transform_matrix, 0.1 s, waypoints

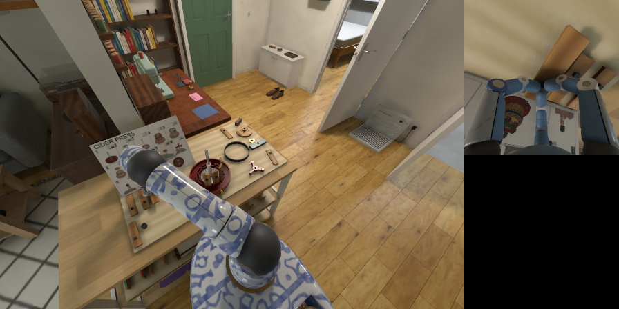R 617 204 53, 0 1 -100, 6 100 1, 8, tips 0 -11 132, 12 6 132, -11 6 132. Base. Camera 5 108 853, 55 -36 -75, -55 -83 0
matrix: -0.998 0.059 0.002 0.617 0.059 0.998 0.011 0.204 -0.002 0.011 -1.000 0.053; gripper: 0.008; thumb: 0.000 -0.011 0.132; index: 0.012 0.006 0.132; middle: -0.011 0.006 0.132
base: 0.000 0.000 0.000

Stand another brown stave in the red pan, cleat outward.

matrix: -0.865 0.501 -0.027 0.593 0.500 0.865 0.047 0.190 0.047 0.027 -0.999 0.058; gripper: 0.000; thumb: 0.000 -0.005 0.128; index: 0.002 0.001 0.125; middle: 0.000 0.000 0.124
